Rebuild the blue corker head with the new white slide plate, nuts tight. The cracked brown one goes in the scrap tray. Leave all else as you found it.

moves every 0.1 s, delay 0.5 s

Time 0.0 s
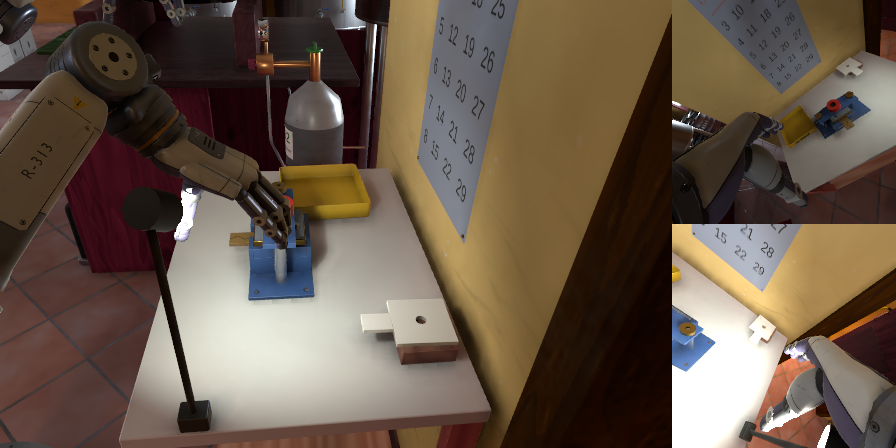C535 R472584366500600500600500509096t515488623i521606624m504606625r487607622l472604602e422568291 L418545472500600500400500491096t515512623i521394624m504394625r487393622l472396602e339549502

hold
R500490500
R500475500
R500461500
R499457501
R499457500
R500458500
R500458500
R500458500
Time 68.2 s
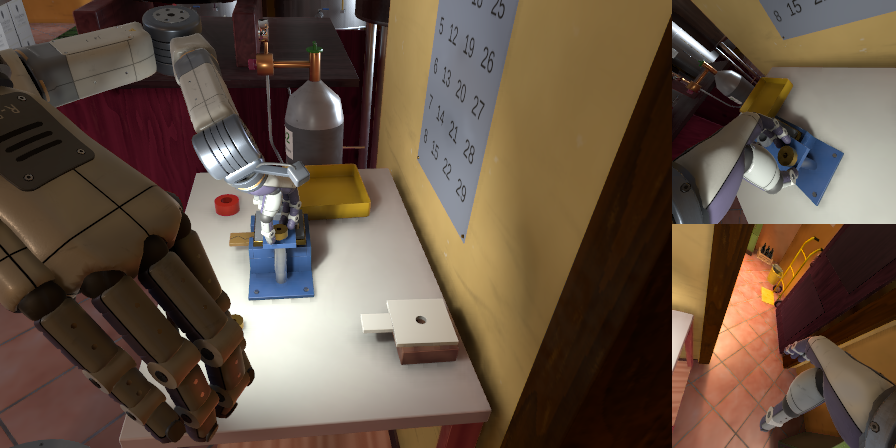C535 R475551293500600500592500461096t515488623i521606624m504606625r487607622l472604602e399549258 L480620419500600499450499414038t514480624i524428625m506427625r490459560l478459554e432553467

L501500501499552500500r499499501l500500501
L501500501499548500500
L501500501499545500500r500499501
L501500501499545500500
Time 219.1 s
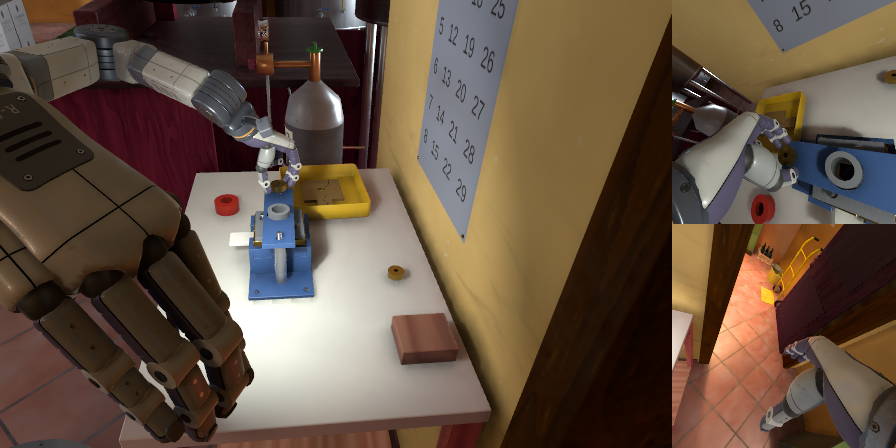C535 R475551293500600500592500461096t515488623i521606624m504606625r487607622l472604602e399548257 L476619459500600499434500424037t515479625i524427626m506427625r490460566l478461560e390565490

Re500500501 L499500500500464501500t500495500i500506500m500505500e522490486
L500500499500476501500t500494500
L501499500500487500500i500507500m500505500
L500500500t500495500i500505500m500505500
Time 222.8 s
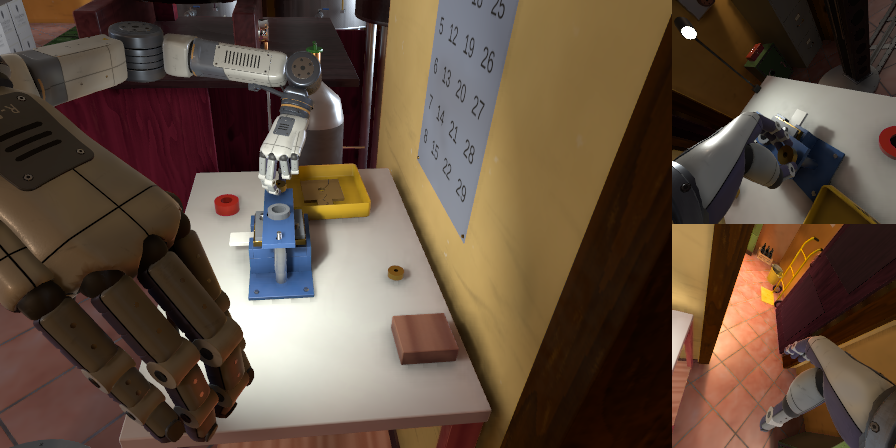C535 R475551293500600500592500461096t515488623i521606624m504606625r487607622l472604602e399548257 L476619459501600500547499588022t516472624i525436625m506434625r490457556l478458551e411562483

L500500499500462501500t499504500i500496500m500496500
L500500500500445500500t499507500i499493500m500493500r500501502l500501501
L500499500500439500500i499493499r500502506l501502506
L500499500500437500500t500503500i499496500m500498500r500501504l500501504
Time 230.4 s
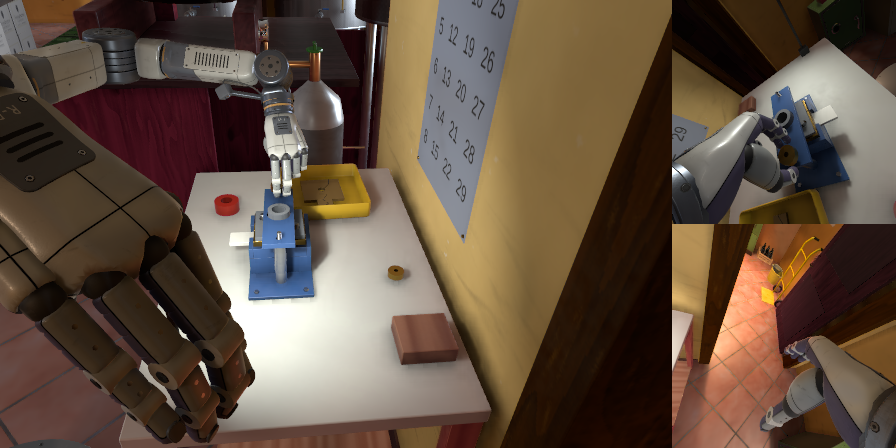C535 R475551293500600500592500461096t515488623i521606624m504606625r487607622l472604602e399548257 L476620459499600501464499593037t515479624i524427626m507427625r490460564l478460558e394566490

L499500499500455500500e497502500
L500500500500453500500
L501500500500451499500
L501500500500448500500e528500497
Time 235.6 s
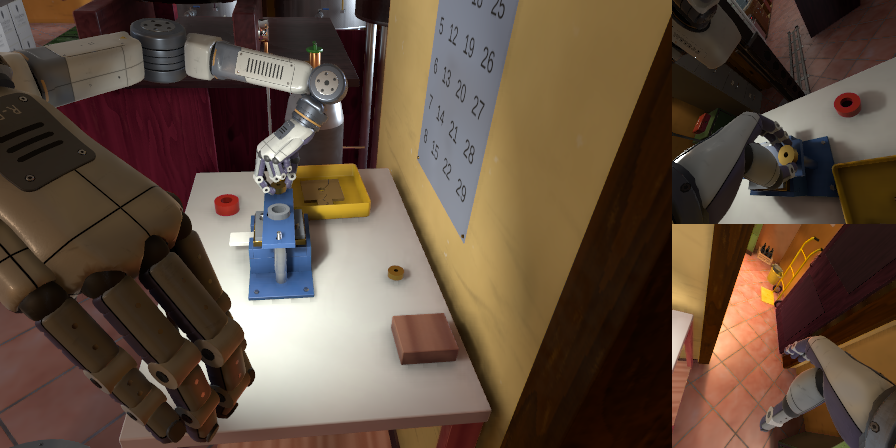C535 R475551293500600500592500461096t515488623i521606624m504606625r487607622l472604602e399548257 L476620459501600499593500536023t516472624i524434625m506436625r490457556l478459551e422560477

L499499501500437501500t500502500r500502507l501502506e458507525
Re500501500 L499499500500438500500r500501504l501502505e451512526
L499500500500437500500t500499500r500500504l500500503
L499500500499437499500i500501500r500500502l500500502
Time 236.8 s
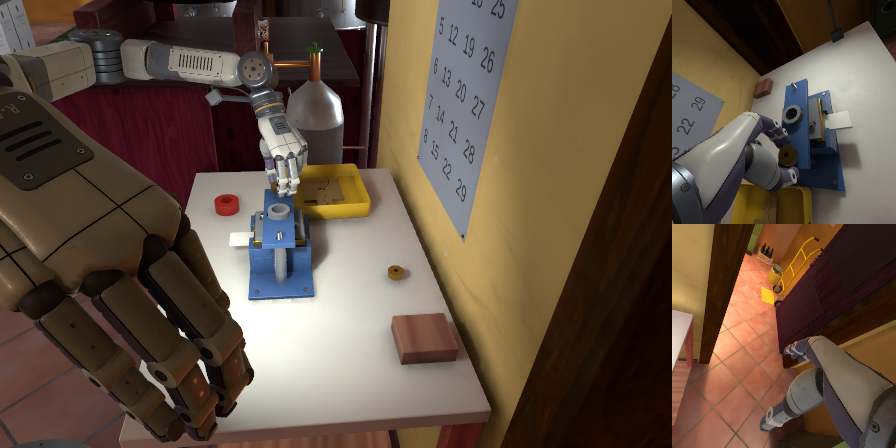C535 R475551293500600500592500461096t515488623i521606624m504606625r487607622l472604602e399548257 L476620459499600501439499579038t515480624i524428626m507427626r490459565l478461559e387567491

L500500500500453499500e509515498
L501499500500450499500
L501500501500446500500e532504496
L501500500500442500500
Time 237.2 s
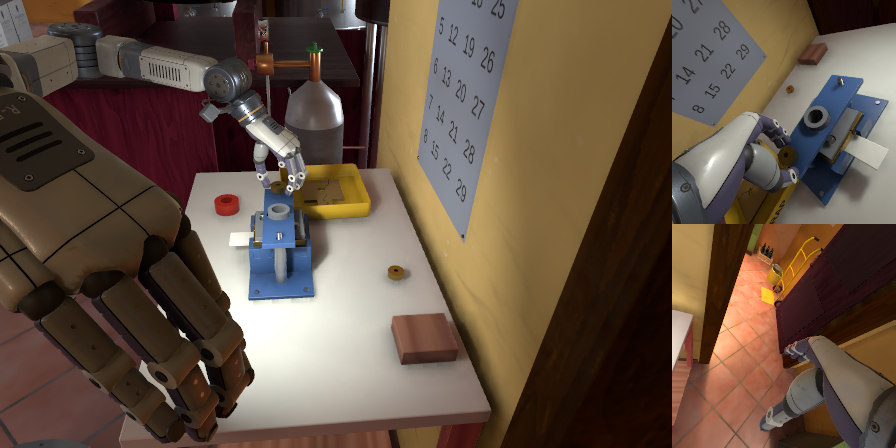C535 R475551293500600500592500461096t515488623i521606624m504606625r487607622l472604602e399548257 L476620459500600501404499528038t515480624i524428626m507427626r490460566l478461559e376565492

L501500500500439500500
L501500500501437501500
L501500500501437501500
L500500500501437501500
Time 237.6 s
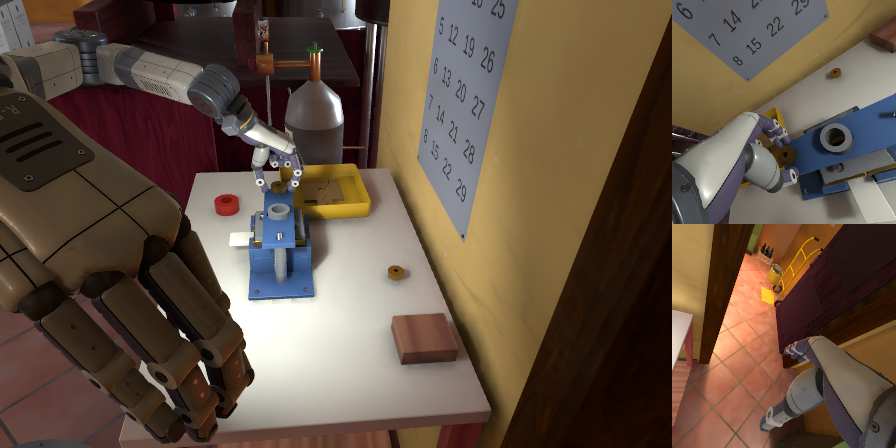C535 R475551293500600500592500461096t515488623i521606624m504606625r487607622l472604602e399548257 L476620458500600500406500466038t515480624i524428626m507427626r490460566l478461559e378568492

L500500500500437501500
Re499500500 L500500500500438502500t500497500i500505500m500504500e542489476
L500500499500455502500t500490500i500506500m500506500
L500499500500478501500i500506500
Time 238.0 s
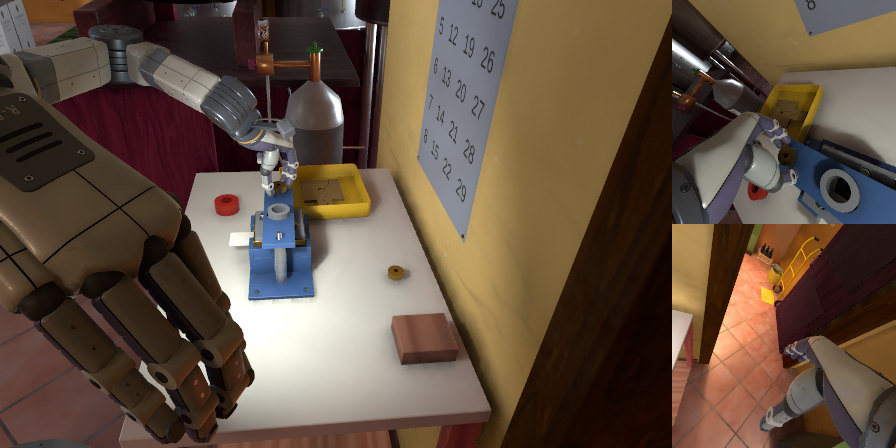C535 R475551293500600500592500461096t515488623i521606624m504606625r487607622l472604602e399548257 L476620459501600499459500409038t515480624i524428626m507427626r490460566l478461559e397565489

L499500500500494501500t500496500i500505500m500506500
Lt500498499i500503499m500503499
L499500500500500500500t501482494i499510497m499509496r500500498l501500499
Lt503468487i498515494m499514493r500500497l501500497
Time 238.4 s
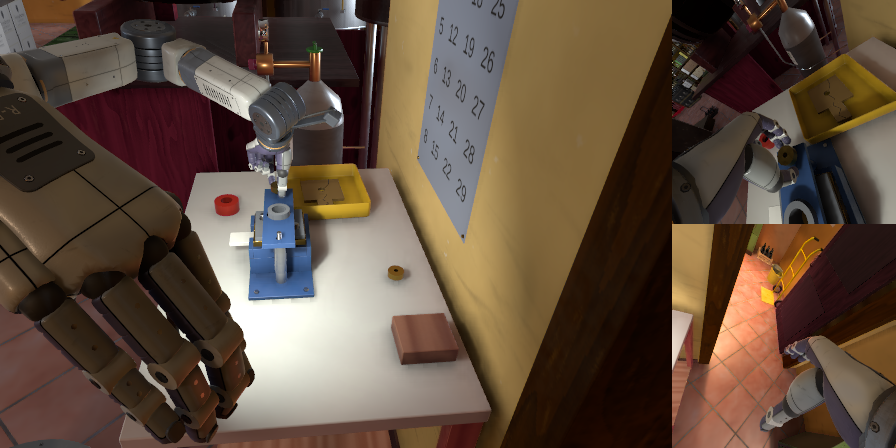C535 R475551293500600500592500461096t515488623i521606624m504606625r487607622l472604602e399548257 L476620459501600500538500407034t515478624i524430626m507428626r490460566l478461559e416561480

Lt504462483i497518493m499517492
L499500500500509500500t503464484r500500497
L499500500500530500500t503464484i497518494r500500497l501500498
L499500500500550500500l501500498
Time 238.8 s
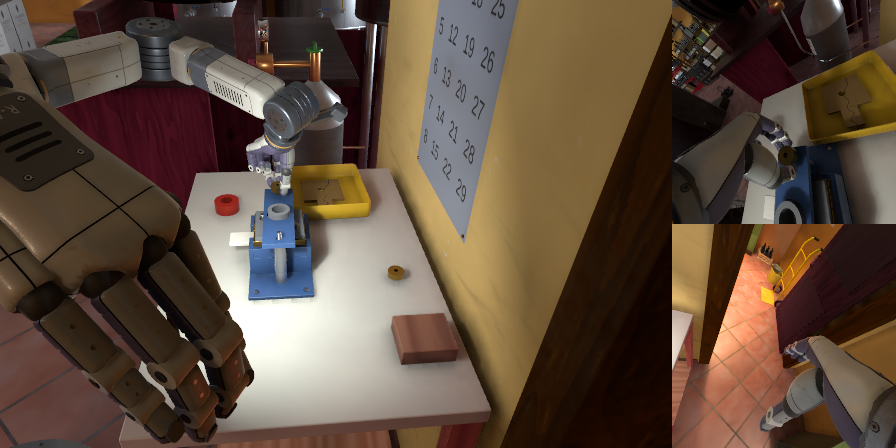C535 R475551293500600500592500461096t515488623i521606624m504606625r487607622l472604602e399548257 L476620459500600500548500412026t515475624i524434626m507433626r490460566l478461559e420560478

L499500500500561500500t502467486i498517494m500516493r500500497l500500498
L499500501500563500500t502470488i498516495m500514495l500500498
L499500501500563500500t501472489i498515495m500513495r500499497l500500498
L500500501500564500500t501473490i498513495m499512495l500499498e439518520
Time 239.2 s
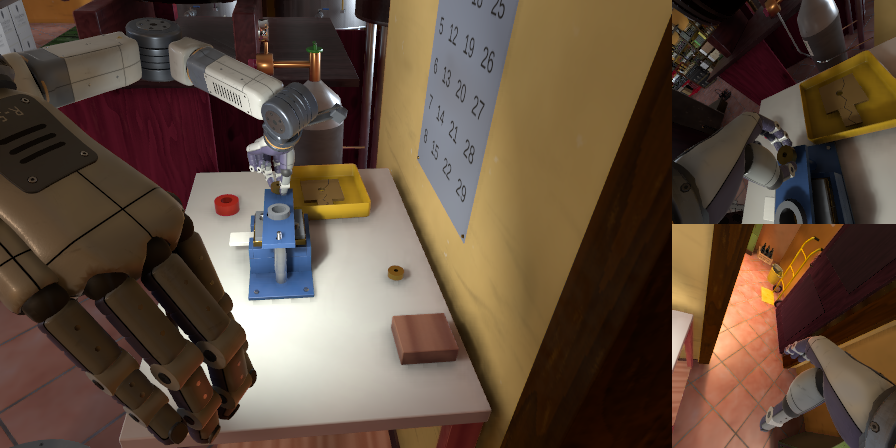C535 R475551293500600500592500461096t515488623i521606624m504606625r487607622l472604602e399548257 L477620459500600500542500409022t516471624i523435625m506434625r490460562l479461556e419560478

L500500501500564500500t501475491i498512496
L500500501500562499500t501476492m499511496r499499498l500499499e444518510
L500500501500559499500i498511497l500499499e454505507
L500500501500556499500r500499499e468486505
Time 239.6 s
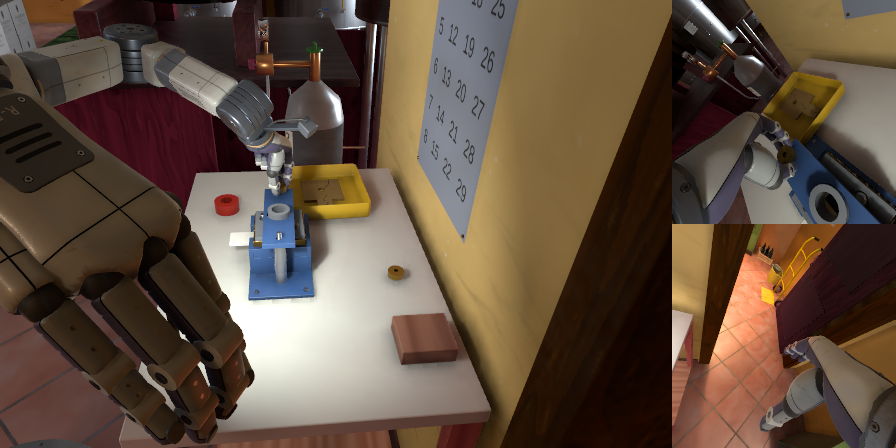C535 R475551293500600500592500461096t515488623i521606624m504606625r487607622l472604602e399548257 L476620458500600500466499406022t516472624i524436625m507434625r490460559l479460554e406564486

L500500501499552499500e483475503
L501500502499547499500t502476492m500510496r500498499
L501500502499544499500
L501500501500544499500
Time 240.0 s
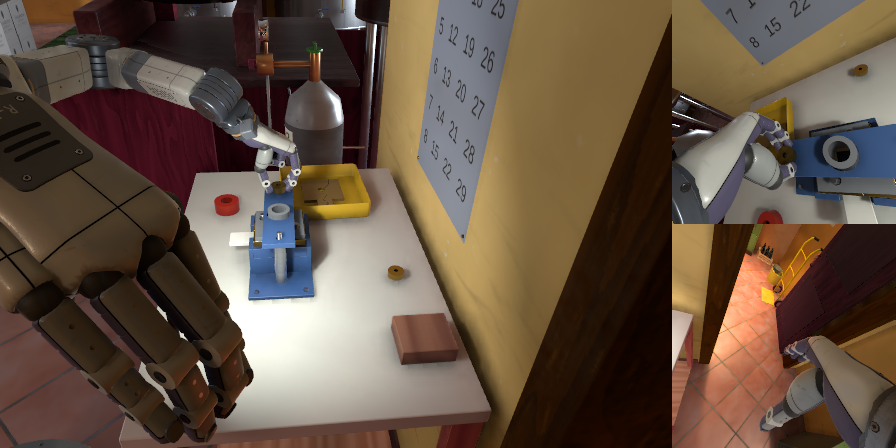C535 R474551293500600500592500461096t515488623i521606624m504606625r487607622l472604602e399548257 L476620458499600500408499460022t515472624i524436625m506434625r490459557l478459552e384570491

L502500501500546499500
L502500501499549500500e525508497
L502500501499555500500
L502500500499560500500
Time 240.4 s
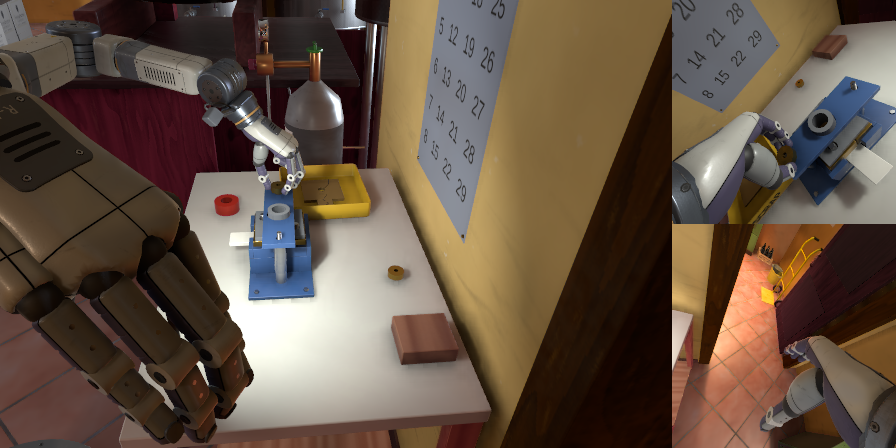C535 R474551293500600500592500461096t515488623i521606624m504606625r487607622l472604602e399548257 L476620458499600500403499525022t515472624i524436625m506434625r490457556l478459551e376564492

L502500500500563500500
L502500499500563500500t501475491i497512496
L502500499500564500500
L502500499500563500500e554490474
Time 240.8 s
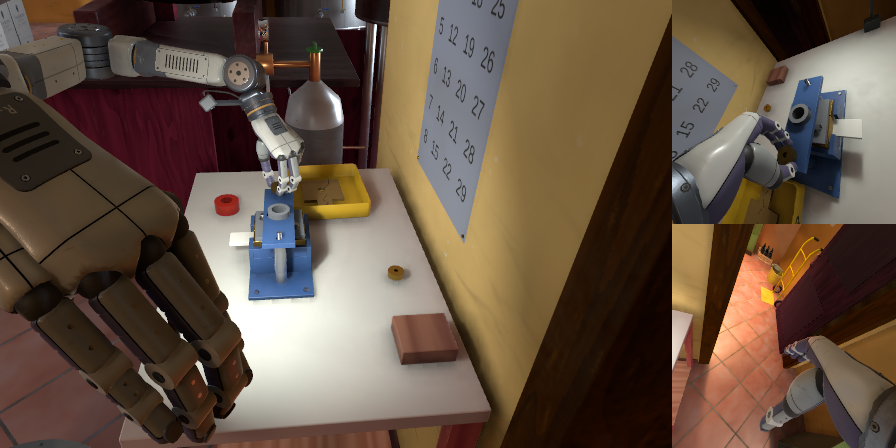C535 R474551293500600500592500461096t515488623i521606624m504606625r487607622l472604602e399548257 L476620459500600500435499576022t516472624i525436625m506434625r490457556l478459551e381565492

L502500499500563501500t501474491i498513496m500511496
Re499499499 L501500498501563501500e543489474
Re500503500 L501500498501564501500t500473490
L501499498501553500500t500484496i499507498m499506498
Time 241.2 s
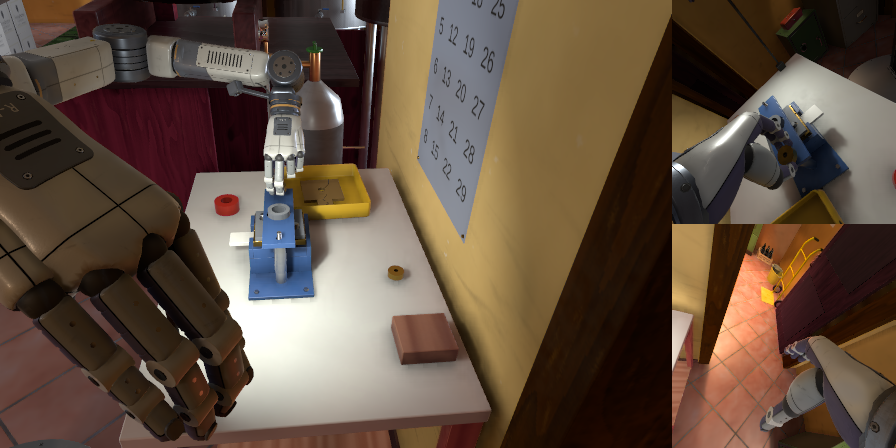C535 R474551293500600500592500461096t515488623i521606624m504606625r487607622l472604602e399548257 L476620459501600500511500599023t516472624i524435625m506434625r490457556l478459551e400564488

L501500498500531501500t500498500i500501500m500501500
L500500499500501501500t500502500i500498500m500498500
L500500499501470500500t499503500i499496500m500496500
L500500500501449500500t499506500i499493500m500493500r500501502l500501502
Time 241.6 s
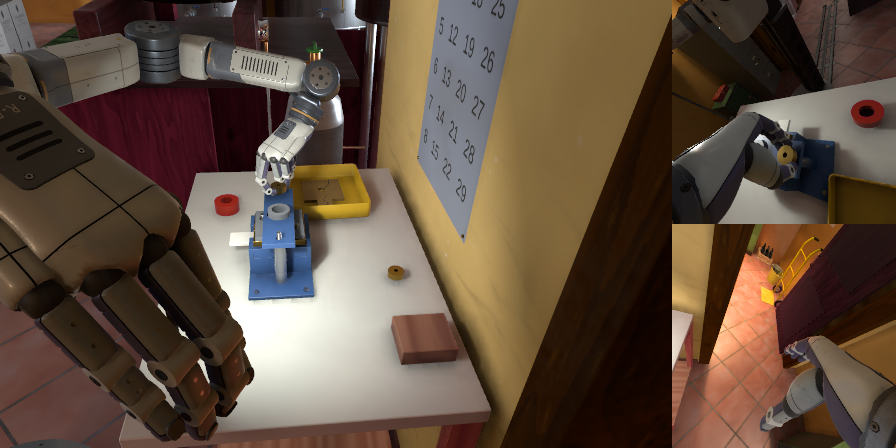C535 R475551293500600500592500461096t515488623i521606624m504606625r487607622l472604602e399548257 L476620459501600500580500560022t516472624i524436625m507434625r490457556l478459551e418561479

L500500500500439500500t498506500i499493500m500495500r500502504
L500500501500437500500t499504500r500503505l501502505
L499500501500437500500t499501500i500499500r500501506l501501503
L499499500500437500500
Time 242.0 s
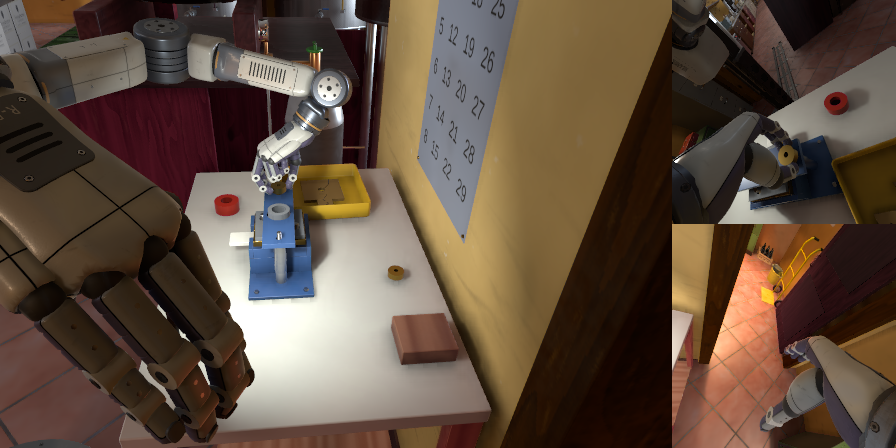C535 R475551293500600500592500461096t515488623i521606624m504606625r487607622l472604602e399548257 L476620459500600499594500533027t517475624i524433626m507433625r490457556l478459551e424559475

L500499500499437499500r500500504l500500502e443513522
L500500500500437499500
L500500500499438499500r500500502e444511514
L499499500500441499500r500500502l500500502
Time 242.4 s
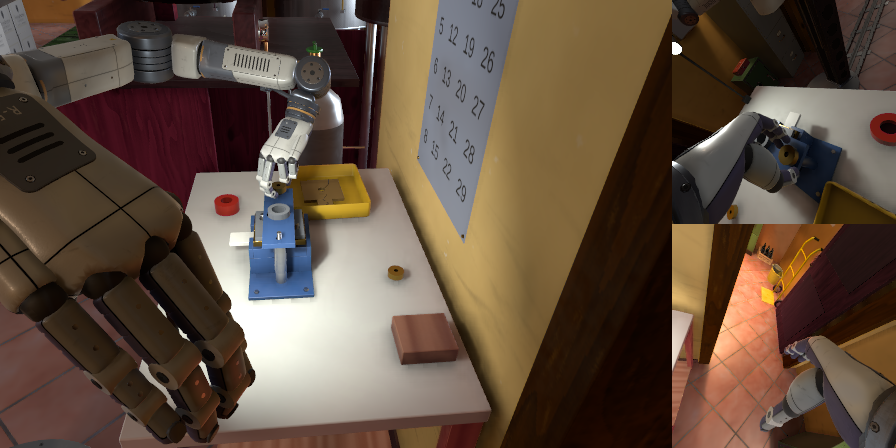C535 R475551293500600500592500461096t515488623i521606624m504606625r487607622l472604602e399548257 L476620459500600501543499590039t516480624i523426626m507427625r490459560l478460555e414562482

L499499500500446499500e461500506
L500499499500451499500
L501500499500454499500l501500501
L500501499500455500500e489494501
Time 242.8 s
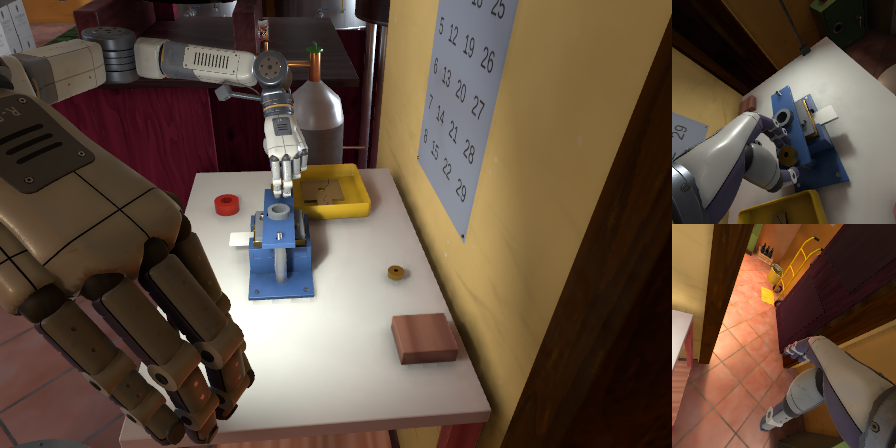C535 R475551293500600500592500461096t515488623i521606624m504606625r487607622l472604602e399549257 L476620459499600501463499593038t515480624i523427626m507427625r490460565l478461557e393566490

L500500499500457500500t500497500i500503500m500502500e497502500
L500499500499467499500t500490500i500510500m500509500
L501499501500483499500t501488498i500506499m500505499r500500498l500500499
Lt500495500i500506500m500505500r500500499l500500501
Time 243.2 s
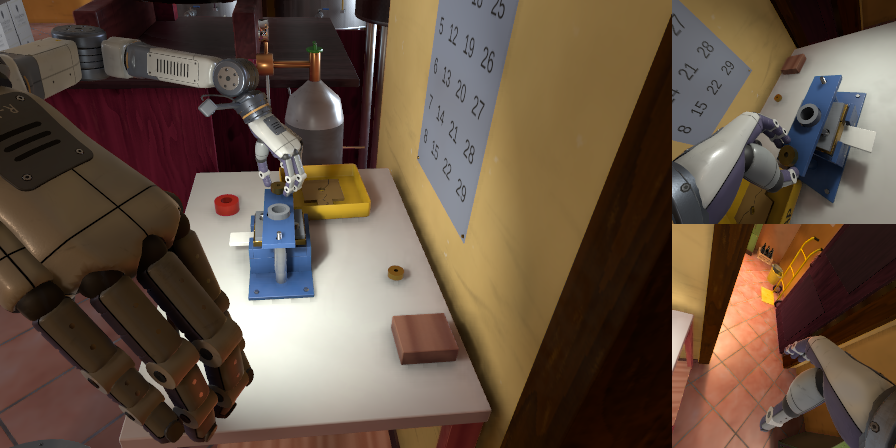C535 R475551293500600500592500461096t515488623i521606624m504606625r487607622l472604602e399548257 L476620459500600501412499547038t515480624i523427626m507427625r490460566l478461559e378566492

L501500500500499500500t500495499i500504499m500503499l500500501
L501500500t501480494i499511497m499510497r500500498l500500499
Lt503466487i498517494m499515494r500500497l500500497
Lt504461483i497519493m499517493l501500497
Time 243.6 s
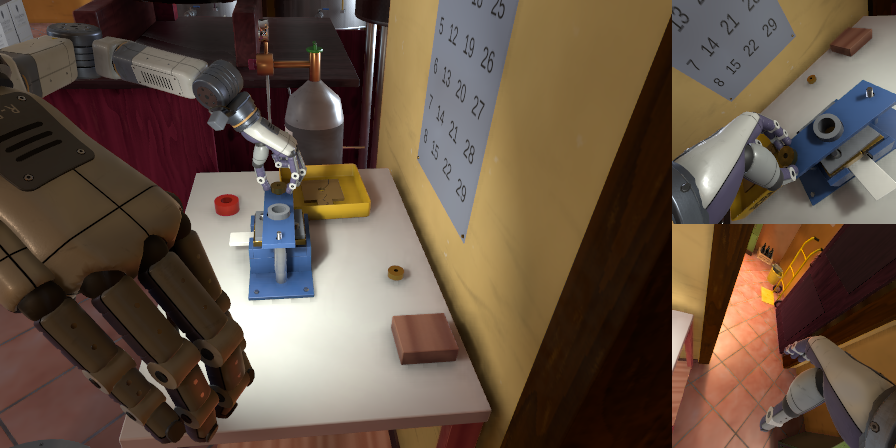C535 R475551293500600500592500461096t515488623i521606624m504606625r487607622l472604602e399548257 L476620458500600500400500500028t515475625i523433626m507432625r490460566l479461559e376565492

L500500500500505500500t505462483i497520493m499517493r500500497l501499497
L500500500500519500500t505462483r500500497e498490501
L501500500500532500500l500500498
L501500501500540500500r500500497l500500498
L501500500500543500500e510506499
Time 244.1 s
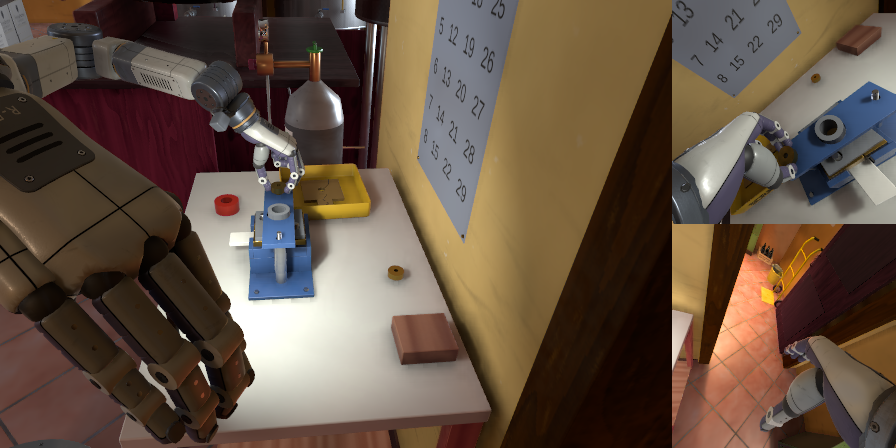C535 R475551293500600500592500461096t515488623i521606624m504606625r487607622l472604602e399548257 L476620458500600500400500497023t515473624i524435625m506435625r490460564l479461558e376565492

L501500500500544500500r500499497l500499498
L501500500500548500500
L501500500500553500500t501464484l500499498
L501500500500558500500r499499499
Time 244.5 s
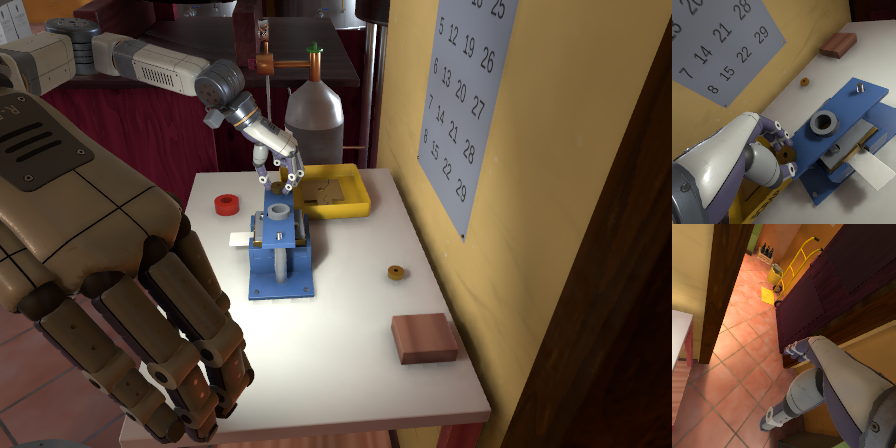C535 R475551293500600500592500461096t515488623i521606624m504606625r487607622l472604602e399548257 L476620458500600500402500518021t516472624i525436625m504435625r490460560l479460555e376562492

L501500499500560500500
L501500499500554501500t498465485m501515494r499499499l500499499
L500500499500544501500
L499500499500536501500t492467485m502513494r500499499
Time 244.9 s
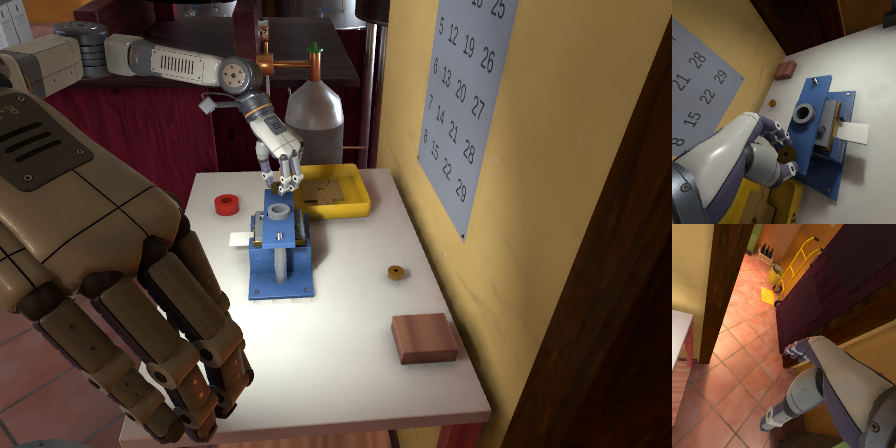C535 R474551293500600500592500461096t515488623i521606624m504606625r487607622l472604602e399548257 L476620459500600501428500569021t518471624i525435625m504436625r490459558l479459553e381564492

L499500500500533500500t490468486i497519493m502512494
L500500500500532501500t488470487
L500500500501532501500t487471488i497517494m500511495
L500500500501533501500t486471488i498517494
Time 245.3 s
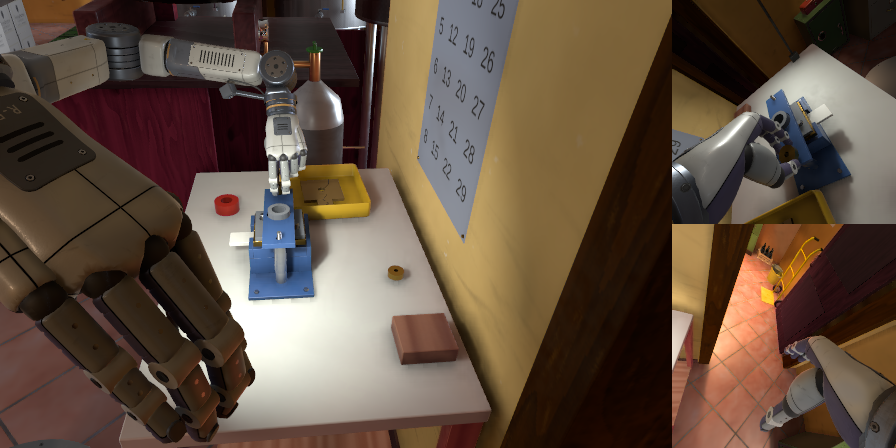C535 R475551293500600500592500461096t515488623i521606624m504606625r487607622l472604602e399548257 L477620459501600500493500600020t523471624i524435625m504437624r490458557l478459551e398564488

L500500500501533500500t485471487
Re500500500 L501500500500533500500e521494486
L501500500500533500500t483472487
L502499499501525500500t483470486i497518493m501513494
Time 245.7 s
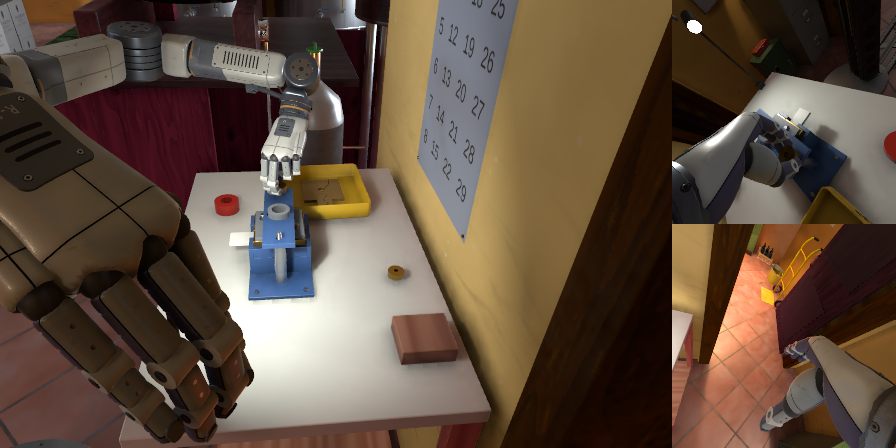C535 R475551293500600500592500461096t515488623i521606624m504606625r487607622l472604602e399548257 L476620459501600499536500593019t525470624i524435625m506437624r490457556l478458551e409562484

L502500498501514500500t483470486m501516493
L503499497m501519492
Li499513495m500518492
hold
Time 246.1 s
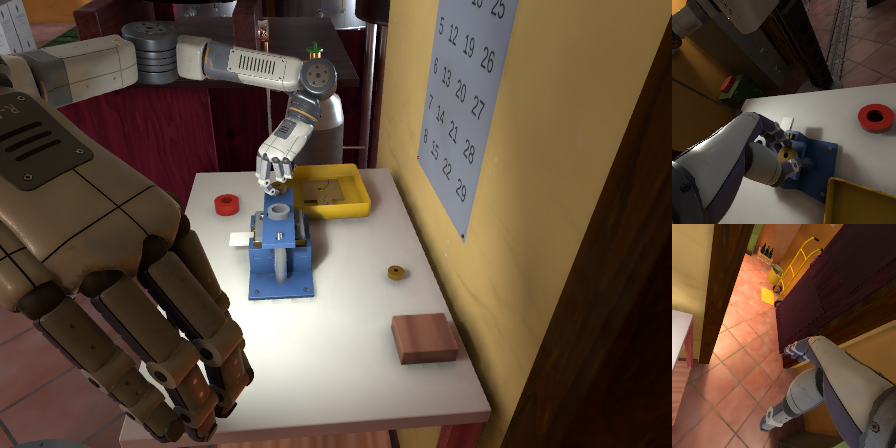C535 R474551293500600500592500461096t515488623i521606624m504606625r487607622l472604602e399548257 L476620459500600500571500571018t525469623i524436625m505436624r490457556l478458551e418561479

L504499494500500500500t492481492i499508497m499512495
L504499494500496499500t497495499i499501500m499503499
L504499494500494499500t500501500i499498500m499499500
L504499495500495499500t499504500i499496500m500497500
